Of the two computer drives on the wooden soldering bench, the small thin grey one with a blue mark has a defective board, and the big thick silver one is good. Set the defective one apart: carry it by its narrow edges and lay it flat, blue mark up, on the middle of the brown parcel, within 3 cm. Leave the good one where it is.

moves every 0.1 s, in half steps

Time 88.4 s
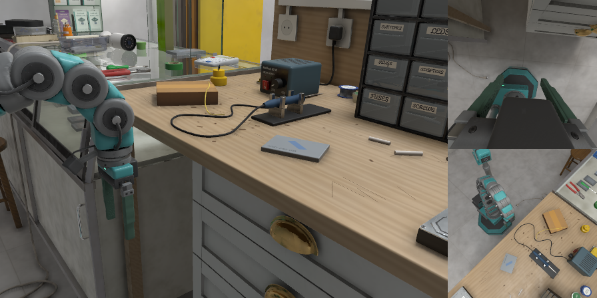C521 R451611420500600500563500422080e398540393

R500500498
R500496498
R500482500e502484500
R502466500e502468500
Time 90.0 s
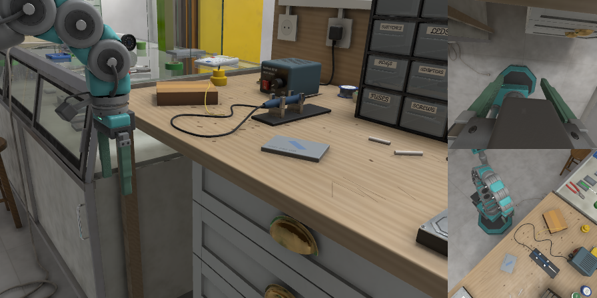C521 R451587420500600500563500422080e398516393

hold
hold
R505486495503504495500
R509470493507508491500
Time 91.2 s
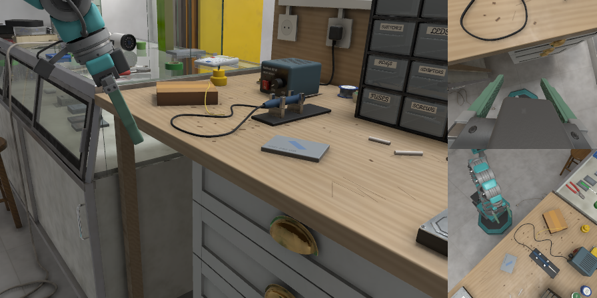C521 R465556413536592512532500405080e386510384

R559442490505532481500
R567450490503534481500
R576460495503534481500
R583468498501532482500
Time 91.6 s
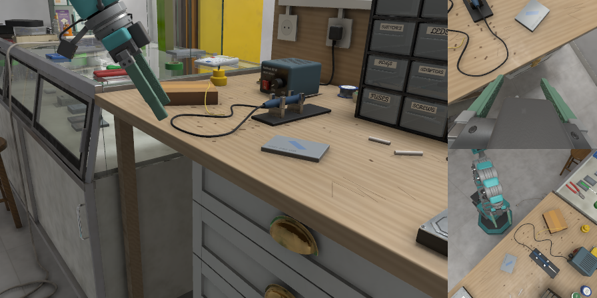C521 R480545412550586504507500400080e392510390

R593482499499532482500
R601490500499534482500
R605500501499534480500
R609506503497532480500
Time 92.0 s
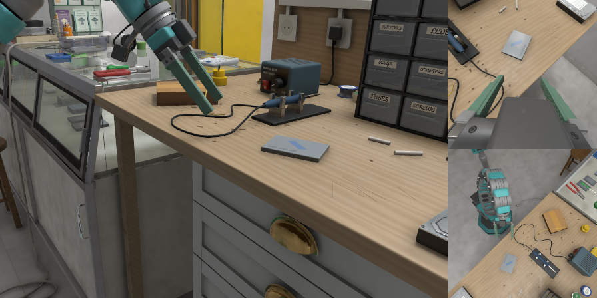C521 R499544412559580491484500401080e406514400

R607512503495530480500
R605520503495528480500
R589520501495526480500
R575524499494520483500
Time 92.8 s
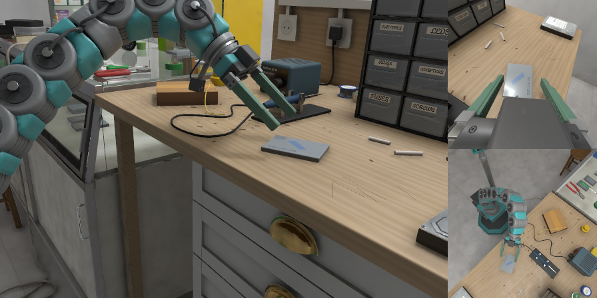C521 R530550413568565465455500411080e432528414

hold
R498498498
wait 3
R499498496
hold
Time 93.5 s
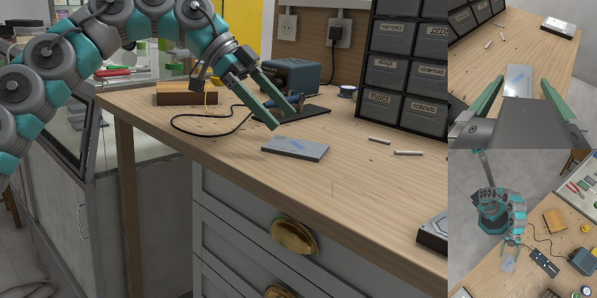C521 R530550413568564465455500411080e431528414

hold
hold
R515510494502500502500
R531520492503502504500
R533530491503502504500
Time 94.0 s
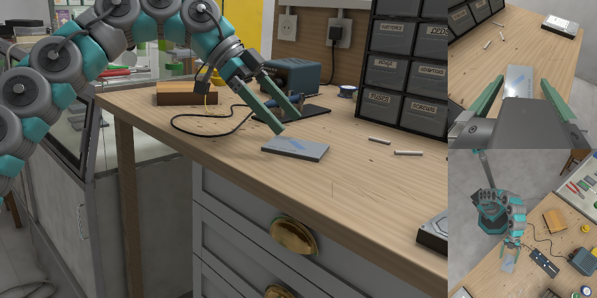C521 R533552412567566465454500411080e436530413

R523532495502500502500
R510526497
R502520500
R500516500
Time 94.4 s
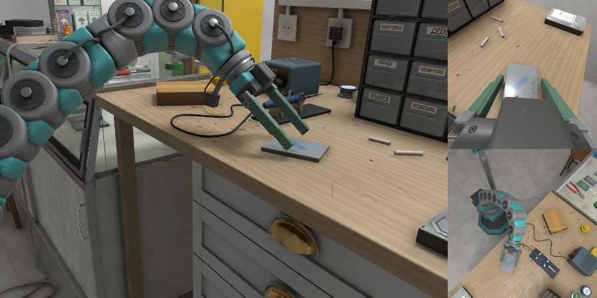C521 R536559412566567466454500411080e437531413

R500514498
R500510498
R498506498
R498502498
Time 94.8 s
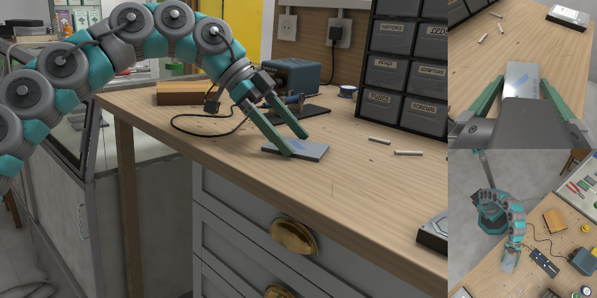C521 R536561412566567466454500411080e436532414

hold
hold
R500498498500500500495
hold
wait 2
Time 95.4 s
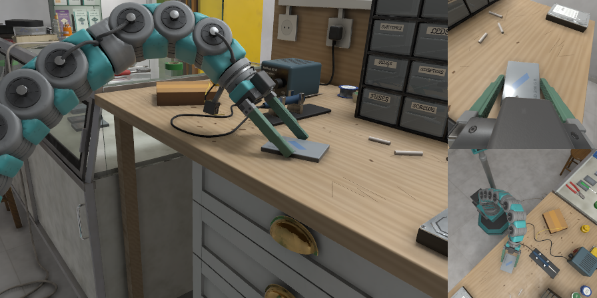C521 R536562412566567466454500411077e436532414

R500498498500500500495
hold
R498492500
R496482503500498500500
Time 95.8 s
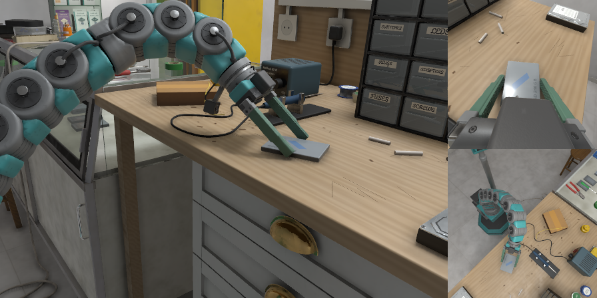C521 R536561412566567466454500411076e436532414

R489470508500494500500
R478460519502490500500
R466452533500486500500
R458450546500480500500
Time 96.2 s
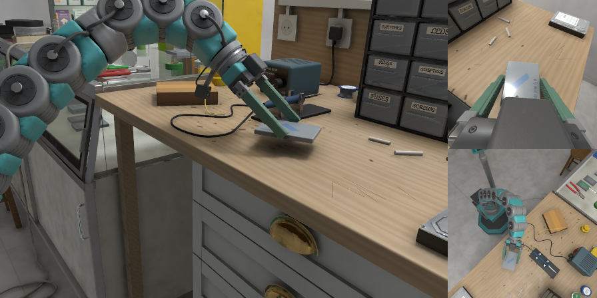C521 R532553416569567471461500408076e433528413

R450450558500474500500
R443452565500472500500
R437456570500470500500
R437458570500468502500
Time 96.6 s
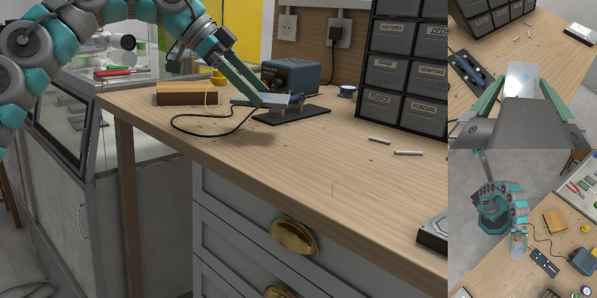C521 R520543431573567486481500402076e421523414

R435460572500468502500
R434466574502468500500
R432474574502470500500
R432480574500470500500
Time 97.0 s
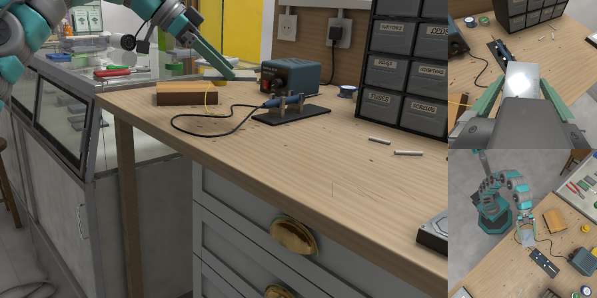C521 R504535447574567504505500400076e410519414

R434490578500470500500
R432494578500472502500
R430496579500472502500
R432502578502472500500
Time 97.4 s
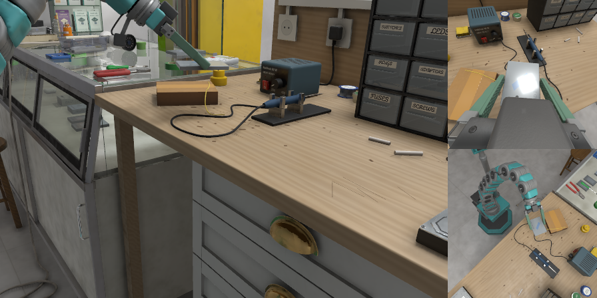C521 R489534466571567520527499404076e402517415

R432506576502474500500
R434512574500476500500
R443516567500480500500
R452516557500482502500
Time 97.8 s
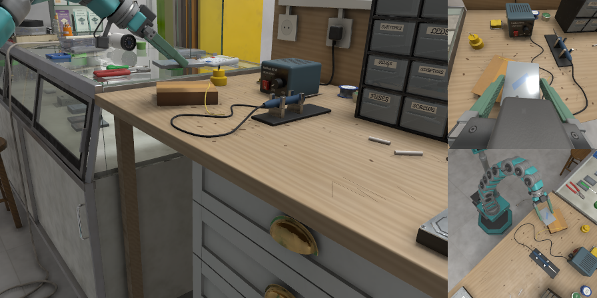C521 R475537482567567532544499410076e393518418

R462514546500486502500
R471512534502490500500
R481508521502494500500e485510510
R491502505
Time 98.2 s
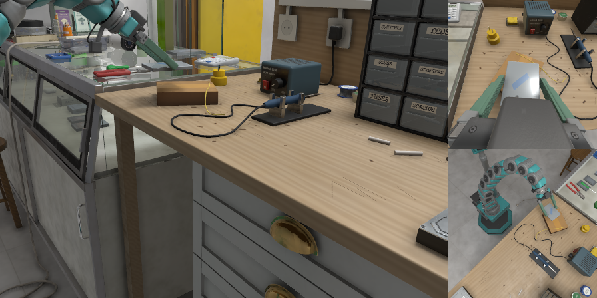C521 R468540491564567538551500414076e390520421

R500498498
hold
hold
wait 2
R501498496
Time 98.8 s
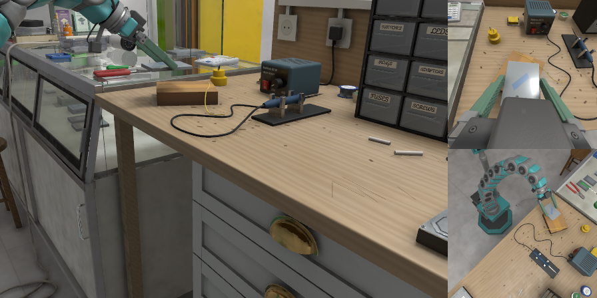C521 R468540491564567538551500414076e390520421

hold
hold
hold
R508502503
R520506511
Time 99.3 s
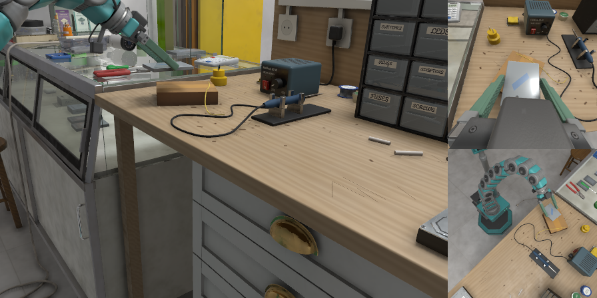C521 R469540492564567538551500414076e391520421

R529514518
R531522522
R529526522
R525530519
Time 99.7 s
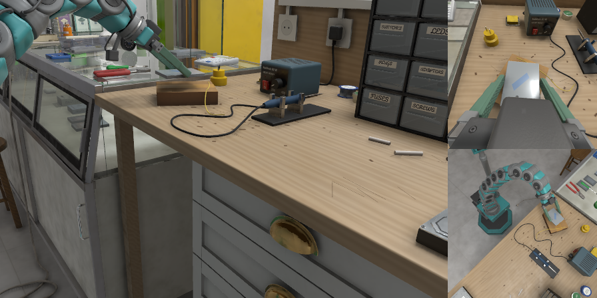C521 R476546497564567538551500414076e398523425

R518530512
R511528505
R504522499
R500512498
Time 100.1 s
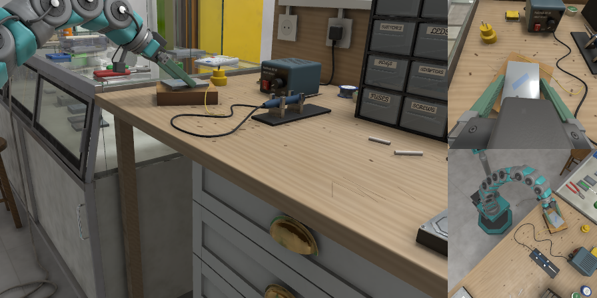C521 R478552499564567538551500414076e397525427

hold
hold
hold
R500500498500500500510
hold
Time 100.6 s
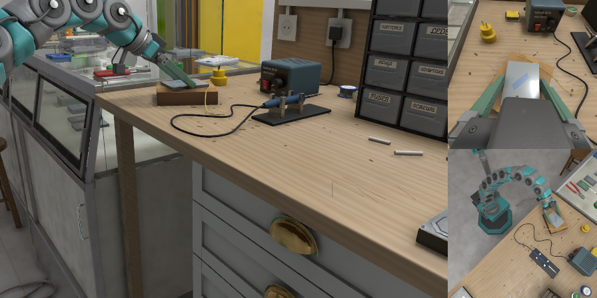C521 R478553499564566538551500414076e396526427

R499498496
R501492496
R500482498
R498468498
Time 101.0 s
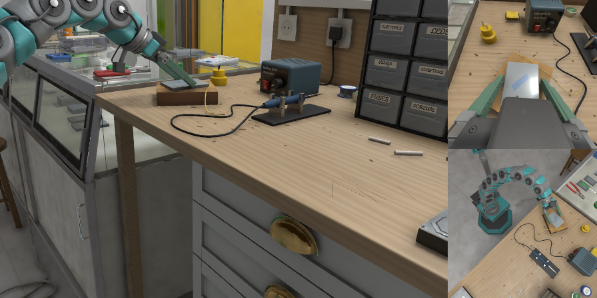C521 R478552498564567538551500414080e397525427

R495452495
R488438490503500495500
R480438485505500493500
R465446479507500491500
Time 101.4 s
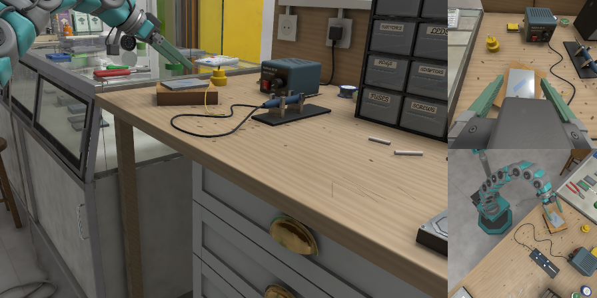C521 R475539497566564539551500414080e399522425

R464460477507500489500
R465470479505500489500
R478484485503500493500
R493494491502500498500
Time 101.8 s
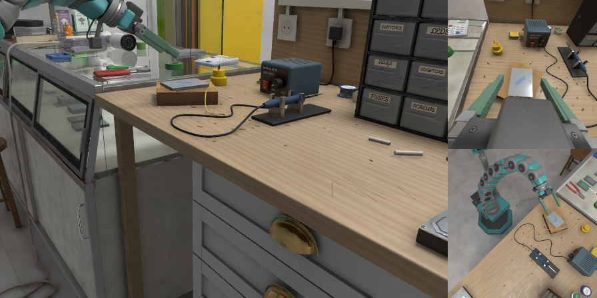C521 R469533493570558542551500414080e387520421

R497496496
hold
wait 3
R500498498
R498498500
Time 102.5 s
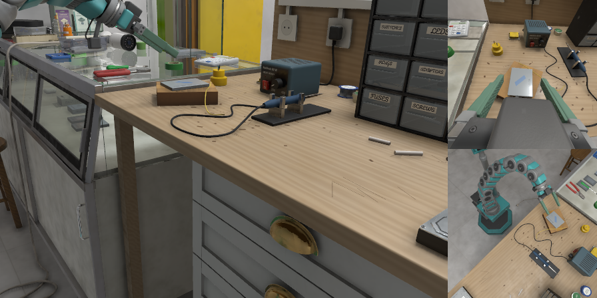C521 R468533493570558542551500414080e386520420

hold
hold
hold
hold
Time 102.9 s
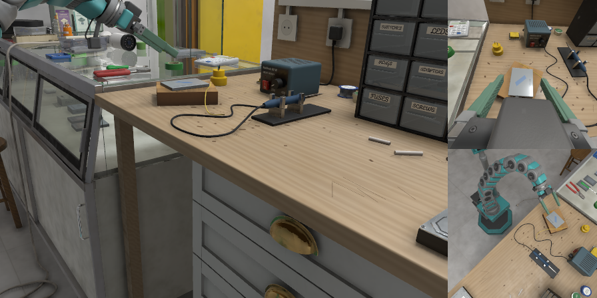C521 R468533493570558542551500414080e386520421

hold
hold
hold
hold
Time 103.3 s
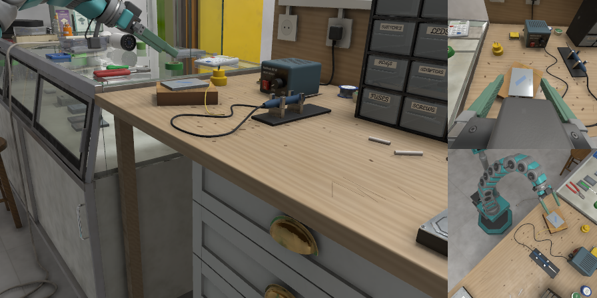C521 R468533493570558542551500414080e386520421

done
